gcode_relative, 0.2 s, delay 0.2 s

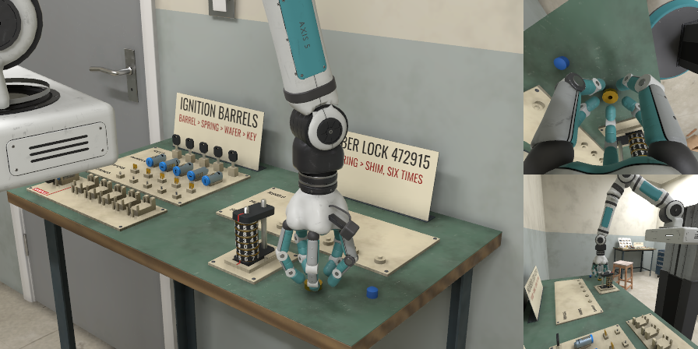R 483 -129 28, 0 0 -100, -37 93 0, 38, tips 0 -27 147, 26 -8 147, 16 22 146, -16 22 146, -26 -8 146. Base. Camera -225 -894 593, 58 74 -35, 78 -62 -1

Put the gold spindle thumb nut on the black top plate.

G91 G1 X0.6 Y2.6 Z-0.4 A0.0 B0.0 C0.0 S38.8
